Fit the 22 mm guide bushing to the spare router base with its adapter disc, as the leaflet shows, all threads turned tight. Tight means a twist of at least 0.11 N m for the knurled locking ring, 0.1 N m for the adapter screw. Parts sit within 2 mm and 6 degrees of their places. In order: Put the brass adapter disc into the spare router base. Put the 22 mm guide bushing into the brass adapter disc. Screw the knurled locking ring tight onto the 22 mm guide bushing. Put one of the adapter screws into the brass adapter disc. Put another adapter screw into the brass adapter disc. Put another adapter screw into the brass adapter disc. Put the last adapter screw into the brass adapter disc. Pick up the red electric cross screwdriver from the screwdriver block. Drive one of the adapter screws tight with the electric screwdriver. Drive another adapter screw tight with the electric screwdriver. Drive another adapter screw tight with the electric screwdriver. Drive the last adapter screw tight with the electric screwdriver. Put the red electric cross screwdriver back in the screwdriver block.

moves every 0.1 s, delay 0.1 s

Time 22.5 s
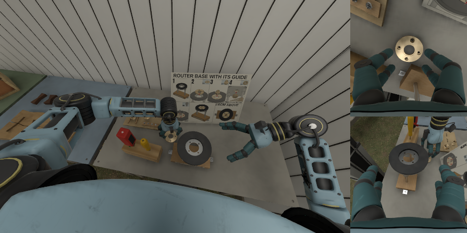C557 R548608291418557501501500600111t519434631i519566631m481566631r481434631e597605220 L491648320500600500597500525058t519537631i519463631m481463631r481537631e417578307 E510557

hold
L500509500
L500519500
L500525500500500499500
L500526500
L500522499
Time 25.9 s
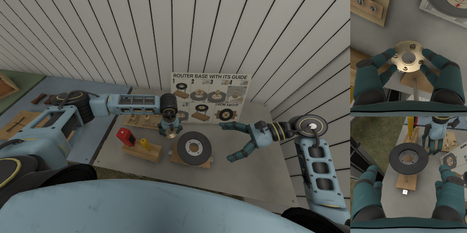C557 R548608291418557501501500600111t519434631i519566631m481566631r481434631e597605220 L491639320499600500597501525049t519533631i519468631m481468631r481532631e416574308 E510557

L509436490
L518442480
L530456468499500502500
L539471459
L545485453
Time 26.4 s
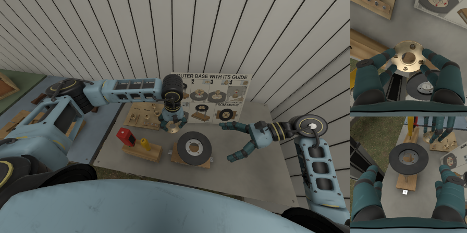C557 R548608291418557501501500600111t519434631i519566631m481566631r481434631e597605220 L497617314498600499597503525049t519533631i519468631m481468631r481532631e425567313 E510557

L547495452500501501500
L544502455500501501500
L538506459499500501500
L529508468499500501500
L521508476499500501500
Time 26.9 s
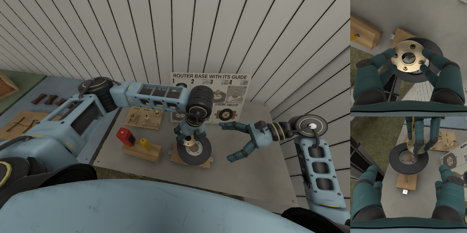C557 R548608291418557501500500600111t519434631i519566631m481566631r481434631e597605220 L514616297495600499597505524049t519533631i519468631m481468631r481532631e444569314 E510557

L512506485
hold
hold
hold
L499499499
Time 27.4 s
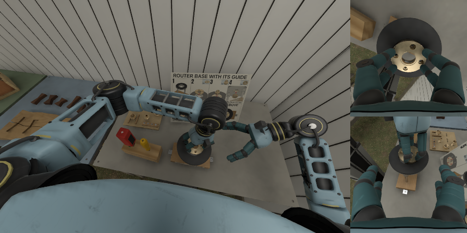C557 R548608291418557501501500600111t519434631i519566631m481566631r481434631e597605220 L519618292494600498597506524049t519533631i519468631m481468631r481532631e448570313 E510557

hold
hold
hold
L498499499
hold
L497499499
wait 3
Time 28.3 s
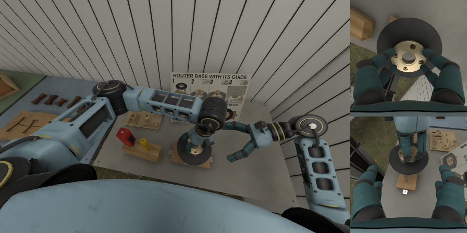C557 R548608291418557501501500600111t519434631i519566631m481566631r481434631e597605220 L518618292494600498597506524049t519533631i519468631m481468631r481532631e448570313 E510557

L498502499
L498504498
L498506498
L498506498
L499504499
L501502500501500500500
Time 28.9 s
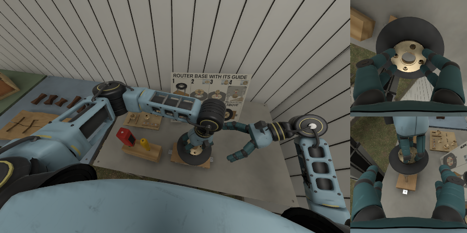C557 R548608291418557501501500600111t519434631i519566631m481566631r481434631e597605220 L518620292494600498597506524049t519533631i519468631m481468631r481532631e448571313 E510557

hold
L501500500501500499500
L500500499501500497500
L499501499501500496500
L498501499501500495500
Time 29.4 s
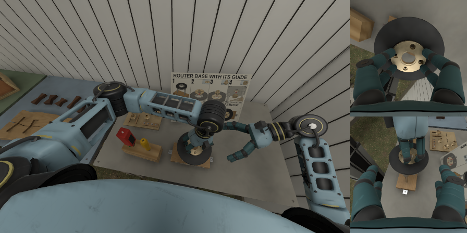C557 R548608292418557501501500600111t519434631i519566631m481566631r481434631e597605220 L519621292495600499597505524049t519532631i519467631m481467631r481532631e448572313 E510557

L497502499501500496500
L497501499501500497500
L498501499
hold
hold
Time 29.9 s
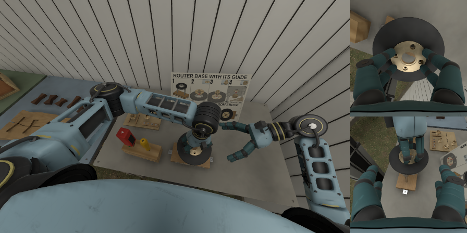C557 R548608292418557501501500600111t519434631i519566631m481566631r481434631e597605220 L518622292500600500597500524049t519532631i519467631m481467631r481532631e445572313 E510557

Lm500521495
Lt500491499i500515497m500515497r500485497
Lt500498500i500505499m500505499r500495499
Lt500503500i500498500m500498500r500503500
Lt500504500i500496500m500496500r500504500
Lr500504500
L499500499i500497500m500497500
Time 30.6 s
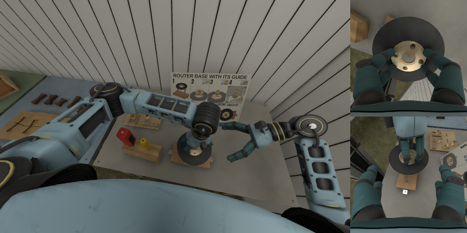C557 R548608291418557501501500600111t519434631i519566631m481566631r481434631e597605220 L518622292500600500597500524055t519536631i519465631m481465631r481535631e445572313 E510557

Li500499500m500499500r500501500
hold
L498498499
L498496499
L499493499
L499490499
L499491499
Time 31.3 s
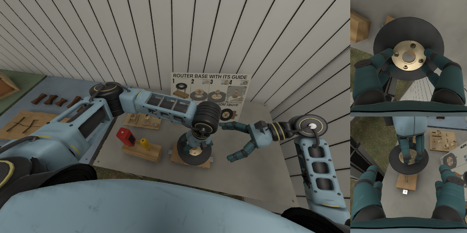C557 R548608292418557501501500600111t519434631i519566631m481566631r481434631e597605220 L518620292500600500597500524056t519536631i519464631m481464631r481536631e445572313 E510557

hold
hold
hold
hold
L497490501500505500500t500488500i500512500m500512500r500488500
L494481506500510500500t500496500i500505500m500505500r500495500
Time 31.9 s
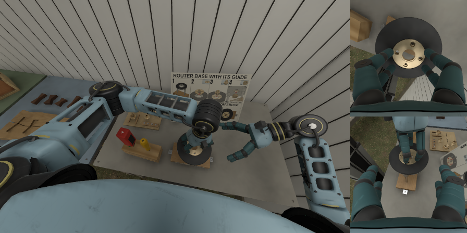C557 R548608292418557501501500600111t519434631i519566631m481566631r481434631e597605220 L518619292500600500597500523053t519534631i519466631m481466631r481534631e445571313 E510557

L485477517500513500500t500497500
L475480530500515500500t500495500i500505500m500505500r500495500
L466487541500516500500t500495500
L460492549500516500500t500495500
L457496552500516500500t500497499i500506499m500506499r500494499
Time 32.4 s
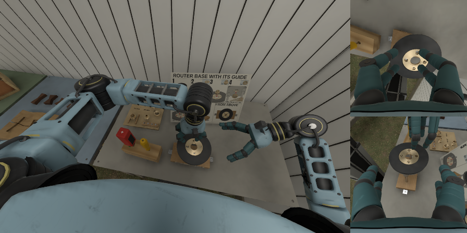C557 R548608292418557501501500600111t519434631i519566631m481566631r481434631e597605220 L509612303500600500600500504036t519526631i519474631m481474631r481526631e434566315 E510557

L456499554500516500500t500491498i500513497m500513497r500487497
L456502554500516500500t500497500i500505499m500504499r500496499
L456505554501516500500t500501501i500497501m500497501r500503501
L456510553501516500500
L456514553501516500500i500495501
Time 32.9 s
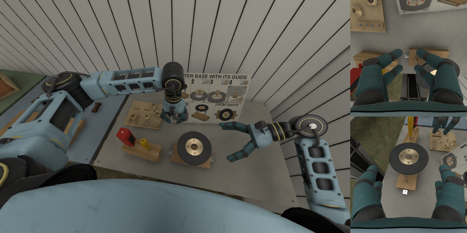C557 R548608291418557501501500600111t519434631i519566631m481566631r481434631e597605220 L493613325500600500598499483029t519523631i519478631m481478631r481522631e417563312 E510557

L457520551501516500500
L458524551501516500500
L459527549501516500500
L460529549501516501500
L460529549501516501500
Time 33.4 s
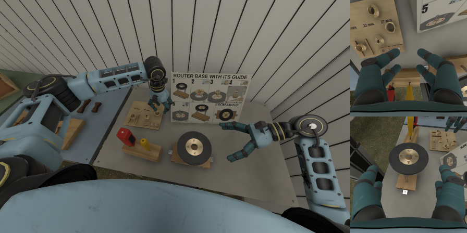C557 R548608291418557501501500600111t519434631i519566631m481566631r481434631e597605220 L477622345501600499592499462032t519524631i519476631m481476631r481524631e410564308 E510557

L461530549501516500500
L461531548501516500500
L463533546501516500500
L467534540501516500500
L474535532501516500500
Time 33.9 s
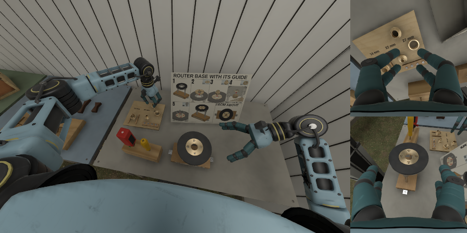C557 R548608291418557501501500600111t519434631i519566631m481566631r481434631e597605220 L462634364500600499582499443032t519524631i519476631m481476631r481524631e411567308 E510557

L482532522501516500500
L490527513502516500500
L495518506502512500500
hold
hold
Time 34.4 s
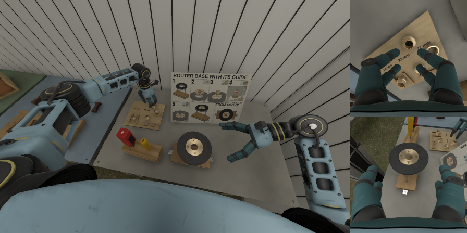C557 R548608291418557501501500600111t519434631i519566631m481566631r481434631e597605219 L457644370500600500570500429032t519524631i519476631m481476631r481524631e415570309 E510557

hold
L500500499500500500500
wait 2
L501508499
L502516499
L502522498
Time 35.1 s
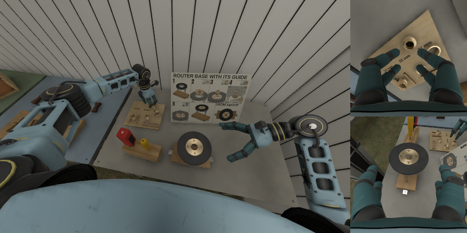C557 R548608291418557501501500600111t519434631i519566631m481566631r481434631e597605220 L457646370500600500570500429032t519524631i519476631m481476631r481524631e416571309 E510557

L502522498
L501518499
L500514499500500500500
L500509499
hold
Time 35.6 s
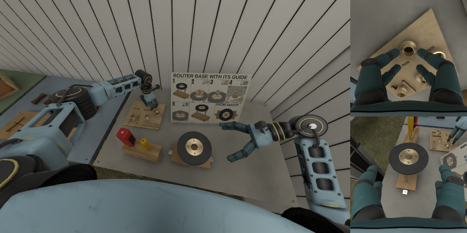C557 R548608291418557501501500600111t519434631i519566631m481566631r481434631e597605220 L458653370500600500570500429032t519524631i519476631m481476631r481524631e419574309 E510557

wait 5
L500499498
hold
hold
L500499499
hold
hold
Lt500495500i500506500m500506500r500494500
Li500510500m500511500r500489500
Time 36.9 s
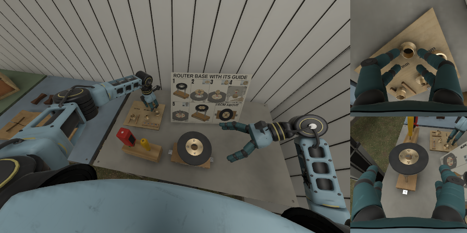C557 R548608291418557501501500600111t519434631i519566631m481566631r481434631e597605220 L458654370500600500570500429030t519523631i519477631m481476631r481524631e419574309 E510557

Lt500495500i500505500m500506500r500494500
Lt500495500i500505500m500506500r500494500
Lt500495500i500504500
Lt500497499i500505498m500505498r500495498
Lt500494497i500513495m500511495r500489495
Lt500489495i500520491m500517492r500483492
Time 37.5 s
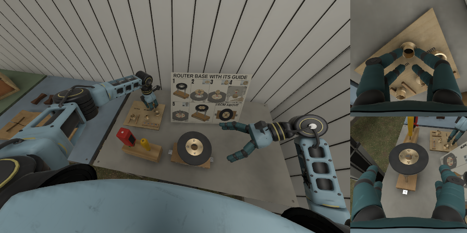C557 R548608291418557501501500600111t519434631i519566631m481566631r481434631e597605220 L458654370500600500570500429019t519517631i519483631m481487631r481514631e419574309 E510557

Lt500488495i500520491m500515493r500485493
L500497499t500487495m500511495r500489495
L500495499i500520492
L499490499
L499485499
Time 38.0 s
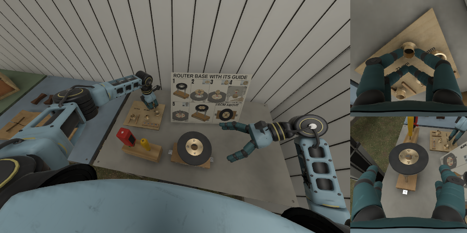C557 R548608291418557501501500600111t519434631i519566631m481566631r481434631e597605220 L458653370500600500570500429017t519517630i519484631m481494627r481506627e419574309 E510557

L499479499
L499475498
L500480498
hold
L500495499
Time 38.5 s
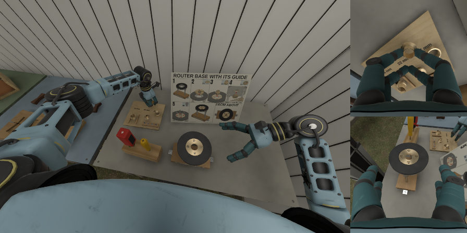C557 R548608291418557501501500600111t519434631i519566631m481566631r481434631e597605220 L458646370500600500570500429017t519517630i519484631m481494627r481506627e416571309 E510557

L500498499
hold
hold
L504491493501500501500
L509483486
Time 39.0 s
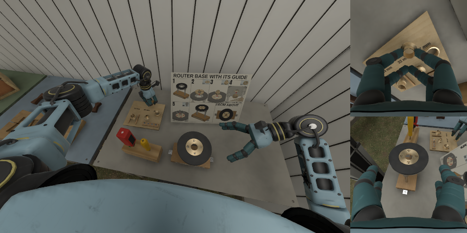C557 R548608291418557501501500600111t519434631i519566631m481566631r481434631e597605220 L458645370500600500570500429017t519517630i519484631m481494627r481506627e416571309 E510557

L517474475501500502500
L523469465501500502500
L530466456
L533464450501500501500
L536462447501500501500
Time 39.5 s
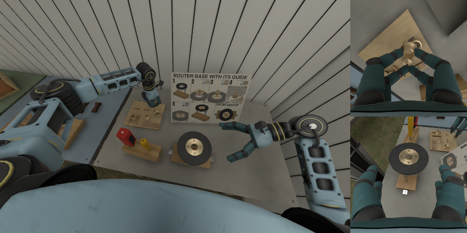C557 R548608291418557501500500600111t519434631i519566631m481566631r481434631e597605220 L467634357498600502570503429017t519517630i519484631m481494627r481506627e410567308 E510557

L537462445501500502500
L537462445501500502500
L537463444501500502500
L538466443501500502500
L539469442
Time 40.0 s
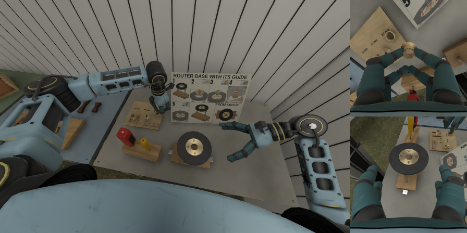C557 R548608291418557501500500600111t519434631i519566631m481566631r481434631e597605220 L482619336496600505570506429017t519517630i519484631m481494627r481506627e412563309 E510557

L540476441501500501500e529495512
L541482439501500501500e535496513
L542489438501500502500
L543494437501500502500
L543498437
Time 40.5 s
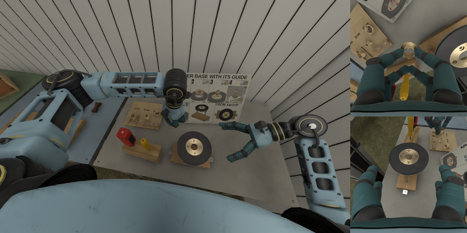C557 R548608291418557501500500600111t519434631i519566631m481566631r481434631e597605220 L498613313493600507570510429016t519517630i519484631m481494627r481506627e425562314 E510557

L542501438501500501500e557495507
L538504443501500501500e554494504
L532507450502500501500
L525509460
L518509471501500501500
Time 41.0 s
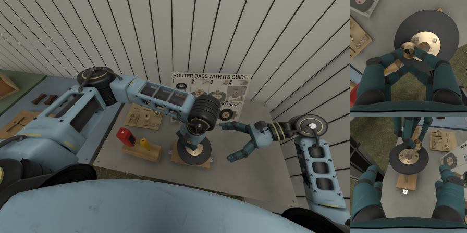C557 R548608292418557501500500600111t519434631i519566631m481566631r481434631e597605220 L512614292491599509569513429016t519517630i519484631m481494627r481506627e446561316 E510557

L511507482
Lt500488496i500521491
hold
L499500498
hold
hold
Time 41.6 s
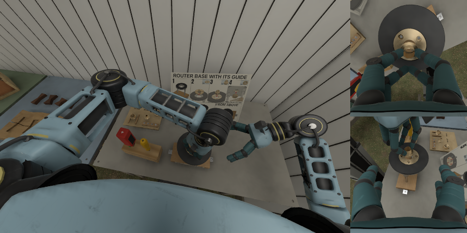C557 R548608292418557501501500600111t519434631i519566631m481566631r481434631e597605220 L515616288490599509569513429016t519517631i519485631m481494627r481506627e451562315 E510557

hold
hold
L498500499
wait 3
L498503501501500500500
L498506502502500500500
L498508501
L499508500
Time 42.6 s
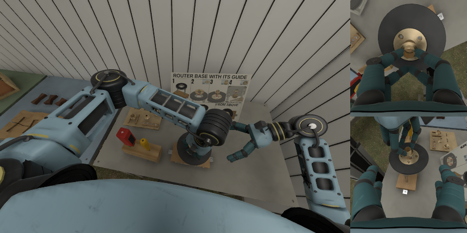C557 R548608292418557501501500600111t519434631i519566631m481566631r481434631e597605220 L515618288490599510569514429016t519517631i519485631m481494627r481506627e451563315 E510557

hold
L500503498
L501501497
L501501497500500499500
L500501498497500497500
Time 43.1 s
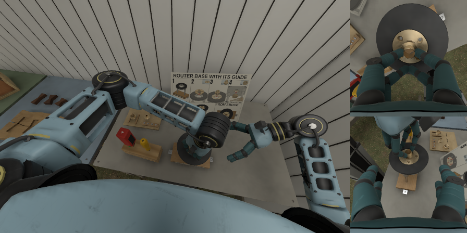C557 R548608292418557501501500600111t519434631i519566631m481566631r481434631e597605220 L515619288490599511569515429016t519517631i519485631m481494627r481506627e452563314 E510557

L498501500494500494500
L496501501492500492500
L496502502492500491500
L496503502
L497504502
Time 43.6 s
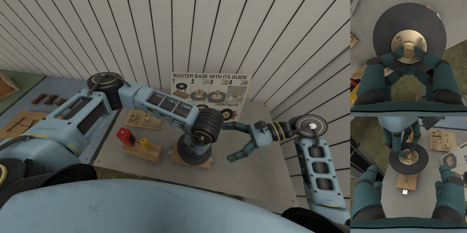C557 R548608291418557501501500600111t519434631i519566631m481566631r481434631e597605220 L515620288498600503570503429016t519517631i519484631m481494627r481506627e444566315 E510557

L497505501
L498505500
hold
hold
hold
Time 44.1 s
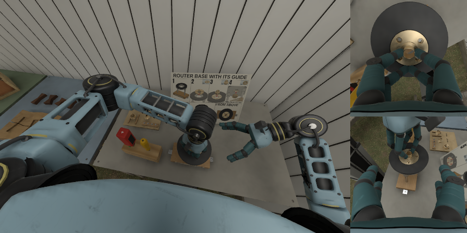C557 R548608292418557501501500600111t519434631i519566631m481566631r481434631e597605220 L515622289500600501570501429016t519517631i519484631m481494627r481506627e443567315 E510557

hold
Lt500494498i500511496m500505498r500495498
Lt500499500i500499500m500499500r500499500
Lt500502500i500498500m500498500r500502500
Lt500504500i500496500m500496500r500504500
Lt500511500i500490500m500487502r500514502
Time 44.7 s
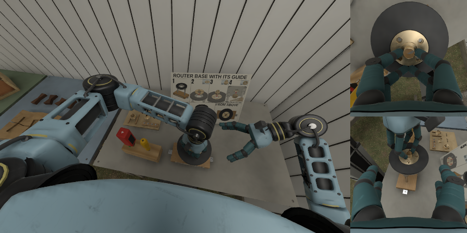C557 R548608292418557501501500600111t519434631i519566631m481566631r481434631e597605220 L515622289500600502570501429021t519519631i519482631m481492628r481508628e443566315 E510557

Lt500516500i500486500m500481503r500519503
Lt500516500i500489500m500483503r500518503
Lt499512499i500494499m500488501
Li500499500r500508501
Lt500496500m500496500r500508501
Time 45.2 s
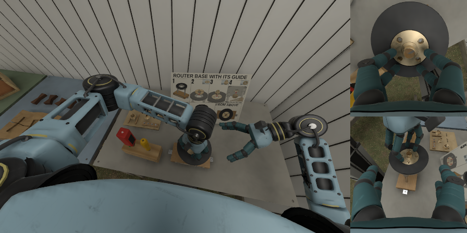C557 R548608292418557501501500600111t519434631i519566631m481566631r481434631e597605220 L515622289500600501570501429052t518538630i519470631m481472631r481525631e443566315 E510557

Lt500493501r500508501
L499500499500500500500
L499496500r500506501
L498490500t500498500
L495483505501500497500t500499500r500502500
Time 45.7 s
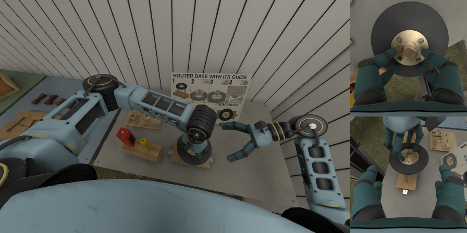C557 R548608292418557501501500600111t519434631i519566631m481566631r481434631e597605220 L515621289500600501570501429045t518531631i519470631m481471631r481533632e443566315 E510557

L489480512503500492500r500498500
L482482521504499488500
L476487529505496487500r500497500
L473492534505494487500
L472496536505493487500
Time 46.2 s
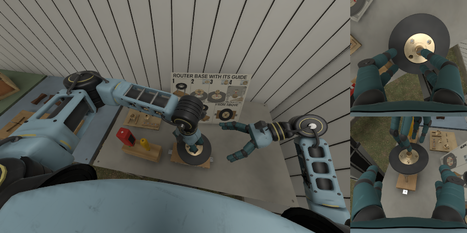C557 R548608292418557501501500600111t519434631i519566631m481566631r481434631e597605220 L509615297513599506572494431044t518530631i519470631m481471631r481531632e428563314 E510557

L472498537506492487500
L472499537506492487500
L472500537507492487500
L471501537507492487500
L471503537508493486500
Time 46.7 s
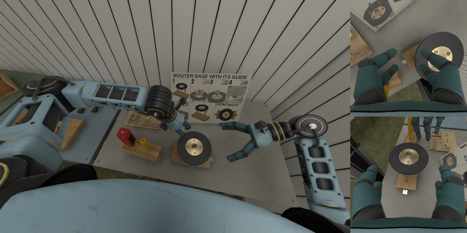C557 R548608291418557501501500600111t519434631i519566631m481566631r481434631e597605220 L499615313530594516577486438044t518530631i519470631m481470631r481531632e406563306 E510557

L471504537508493486500
L472507537508493486500
L472509536508493485500
L473513536508494485500
L473516535509495485500
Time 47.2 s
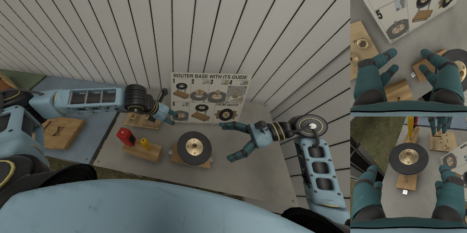C557 R548608292418557501501500600111t519434631i519566631m481566631r481434631e597605220 L489617328546585528579476443044t518530631i519470631m481470631r481530632e390563293 E510557

L474519534510497486500
L474521533511498487500
L475523532512500487500
L476524532514501487500
L476525531516503488500
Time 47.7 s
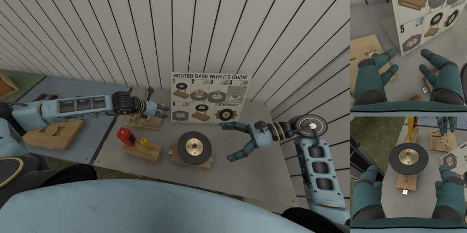C557 R548608292418557501501500600111t519434631i519566631m481566631r481434631e597605220 L480625342559570540575470441044t518530631i519470631m481470631r481530632e383564284 E510557

L476525531518505489500
L477527530520507490500
L478530529521509491500
L480530527523512492500
L482530523524515493500
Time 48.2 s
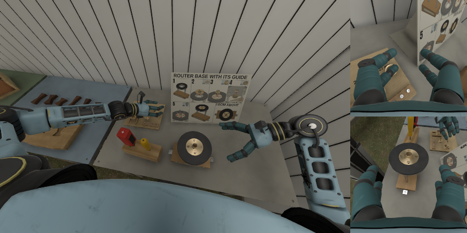C557 R548608292418557501501500600111t519434631i519566631m481566631r481434631e597605220 L472636354572549549565477427044t518530631i519470631m481470631r481530632e384566286 E510557

L486527517526518493500e521517521
L491523510527521493500
L495516504523519493500
L498509500515514496500
L499504498507507498500
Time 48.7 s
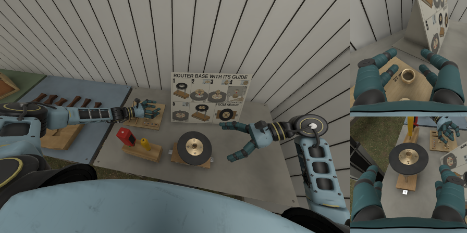C557 R548608291418557501501500600111t519434631i519566631m481566631r481434631e597605220 L468644358587527541543498410044t518530631i519470631m481470631r481530632e392572292 E510557

hold
hold
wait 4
L502499499
hold
hold
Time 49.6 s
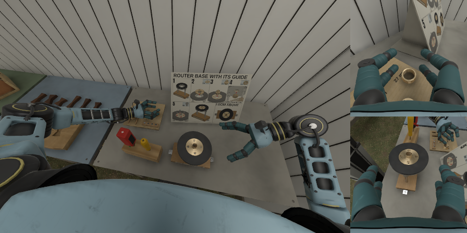C557 R548608291418557501501500600111t519434631i519566631m481566631r481434631e597605220 L468644358588526540541500409044t518530631i519470631m481470631r481530632e393573293 E510557

hold
L500499499
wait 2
L500506499
L501514499
L501519499
